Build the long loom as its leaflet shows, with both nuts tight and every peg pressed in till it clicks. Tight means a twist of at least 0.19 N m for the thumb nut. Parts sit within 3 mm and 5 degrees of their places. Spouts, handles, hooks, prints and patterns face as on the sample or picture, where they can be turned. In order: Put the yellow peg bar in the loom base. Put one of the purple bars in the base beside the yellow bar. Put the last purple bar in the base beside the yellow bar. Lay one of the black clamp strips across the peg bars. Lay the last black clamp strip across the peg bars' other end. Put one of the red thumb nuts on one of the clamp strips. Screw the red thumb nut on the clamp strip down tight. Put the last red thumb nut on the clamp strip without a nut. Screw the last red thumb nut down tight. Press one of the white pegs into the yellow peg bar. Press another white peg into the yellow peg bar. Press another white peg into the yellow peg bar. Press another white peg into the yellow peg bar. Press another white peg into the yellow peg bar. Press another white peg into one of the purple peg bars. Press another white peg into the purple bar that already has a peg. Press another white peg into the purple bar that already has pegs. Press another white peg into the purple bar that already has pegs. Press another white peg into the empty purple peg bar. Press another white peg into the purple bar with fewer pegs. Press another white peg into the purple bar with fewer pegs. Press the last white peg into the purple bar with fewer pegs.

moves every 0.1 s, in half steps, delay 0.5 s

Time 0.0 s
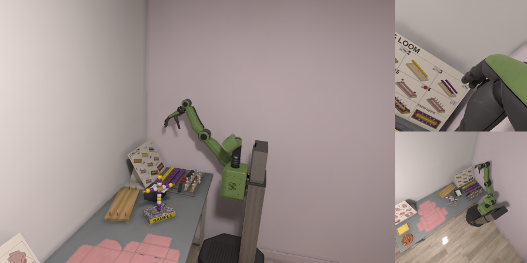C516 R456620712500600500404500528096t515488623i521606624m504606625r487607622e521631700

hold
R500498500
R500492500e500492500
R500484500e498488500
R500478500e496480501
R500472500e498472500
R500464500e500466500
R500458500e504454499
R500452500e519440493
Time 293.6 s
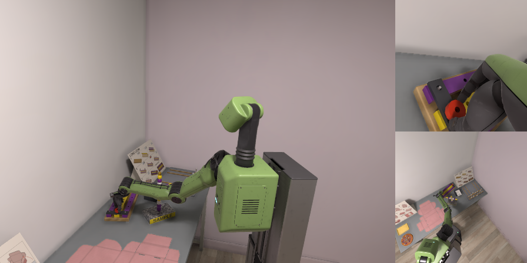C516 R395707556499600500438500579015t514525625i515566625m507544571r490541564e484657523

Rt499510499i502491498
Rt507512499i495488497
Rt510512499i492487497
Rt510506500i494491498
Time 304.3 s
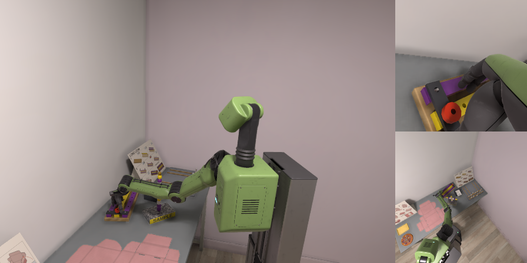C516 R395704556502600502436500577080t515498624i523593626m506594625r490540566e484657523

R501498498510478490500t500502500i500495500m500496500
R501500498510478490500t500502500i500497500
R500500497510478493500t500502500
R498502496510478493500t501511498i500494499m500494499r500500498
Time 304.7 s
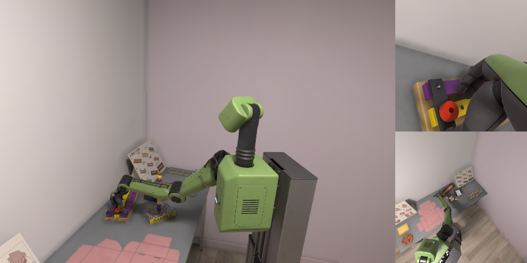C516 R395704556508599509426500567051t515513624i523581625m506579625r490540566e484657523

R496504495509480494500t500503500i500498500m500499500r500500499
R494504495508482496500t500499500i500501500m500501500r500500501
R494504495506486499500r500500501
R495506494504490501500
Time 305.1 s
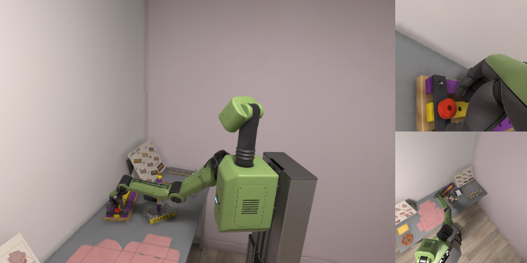C516 R396703556513597519416501554040t515518624i523574625m506573625r490540566e484657523

R496512495502494501500
R498516499
R500516500500498500500
R500516500
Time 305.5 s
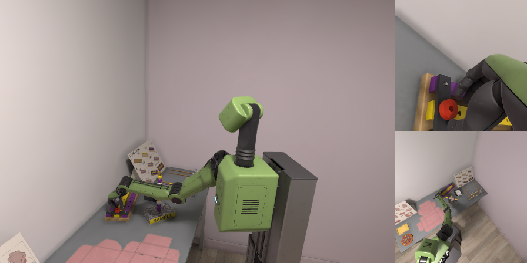C516 R395704556513595527409501541035t515522624i523572625m506572625r490540566e484658522

hold
R501502498
Rt500504500i500496500m500496500
Rt500505500
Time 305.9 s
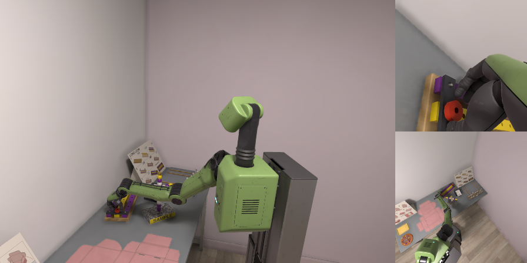C516 R394707555511595529407500537038t515521624i523574625m506573625r490540566e484659522

Rt500505500i500495500m500495500
Rt500504500i500495500m500495500
Rt500504500
Ri501495500m500495500
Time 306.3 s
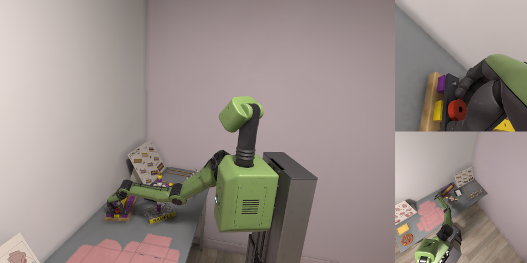C516 R394708555511595529407500536038t515521624i523574625m506573625r490540566e484659521

Rt500499500i501495500m500501500
Rt500501500i500499500m500499500
Rt501512497i499496499m500495498r500500499
Rt502523493i498491497m499489496r500500497
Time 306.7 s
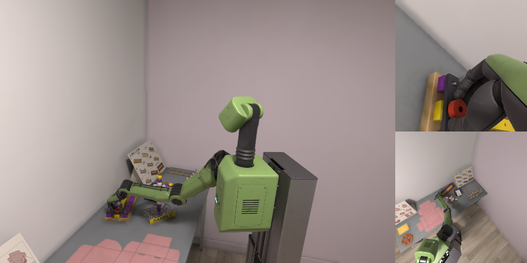C516 R394708555511595529407500536026t515526624i523568625m506567625r490540566e485659521

Rt503529489i498487495m499487494
Rt502524492i499489496m499488495r500500497
Rt502519494i499491497m500490496r500500497
R499500502
Rr500500497
Rt502523493i498490497m500489496r500500497
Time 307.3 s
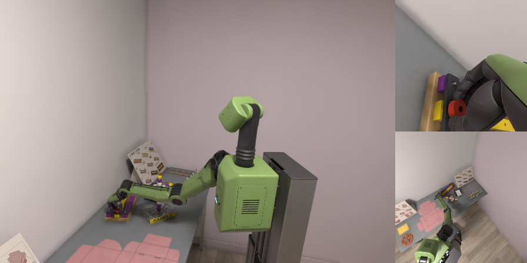C516 R395708555511595529407500536022t515528624i523565625m506565625r490540564e485659521

R499500502497504500500t502521494i498491498m500490497
R499500502496508502500r500501498
R500502503492516504500t502524492i499489497m499489496r500501498
R501502506488522506500t503527490i499488496m499487494
R501502506487528508500t504528489r500501499
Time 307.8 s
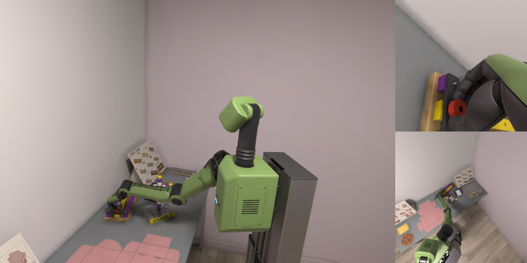C516 R394708555511595529407500536021t515528624i524564625m506565625r490540560e484659521

R501500506486530509500
R501500506486530509500t506528490r500502499
R504500505484532511500
R504500505486532512500t509528489i497489496
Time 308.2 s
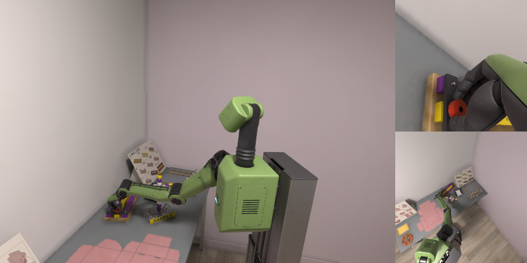C516 R394708555511597523410500544021t514528624i524564625m506565625r490541557e484658521

R504500505486530512500t511528489
R505500506488530513500
R505500506488530516500t514528490
R506502505488530516500
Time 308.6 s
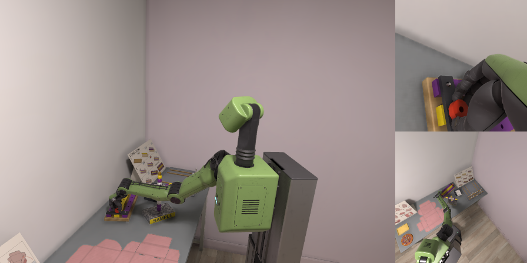C516 R394709555508599510422500563020t510528624i525563625m506564624r490543556e483657522

R506502505487530518500
R506502505490528517500t516528490m499487496
R506502505491524516500
R505502504493518512500t517528489i498488496
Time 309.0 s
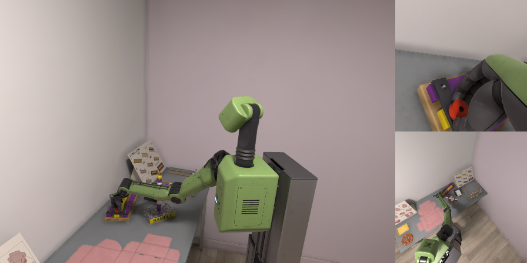C516 R394709555499600499438500579020t509529623i524563625m506564624r490543556e483657522

R505502504496512509500
R505502504498508506500t518529489
hold
Rt519528489i497487495
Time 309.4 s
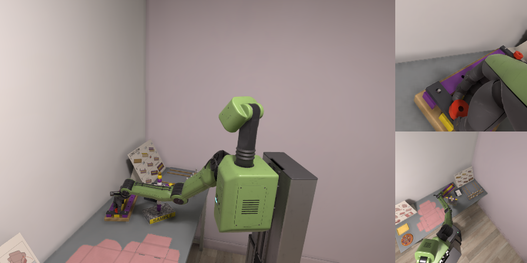C516 R394708555485599493455500589020t508529623i524563625m507565624r490543556e486659524

hold
Rt514522493i497490497m499490497
Rt505508499i499497499m500496499
Rt500499500i500501500m500501500
